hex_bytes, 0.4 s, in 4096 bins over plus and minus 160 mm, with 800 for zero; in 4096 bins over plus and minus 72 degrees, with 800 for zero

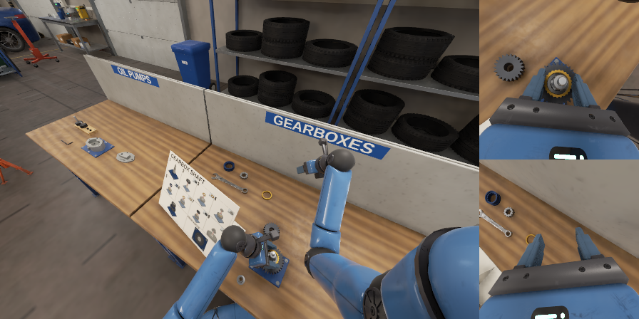R 295 581 514, -11 82 56, 98 0 18, 62. L 122 703 200, 62 78 1, 2 0 -100, 53. Base. Camera 799, 0 71 70, 100 0 0

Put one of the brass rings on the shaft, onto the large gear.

8008008008008008005727BD8028598008008008B8800800800
